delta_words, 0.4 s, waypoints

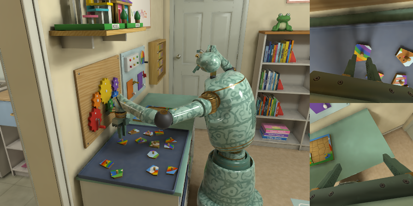R 345 388 1862, -51 83 24, 43 0 91, 110. L -200 627 1164, 0 100 -1, 52 1 85, 26. Base. Camera 686, 0 34 94, 100 1 0

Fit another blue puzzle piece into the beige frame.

R right 0 L left 1 down 30 away 2 B500500500
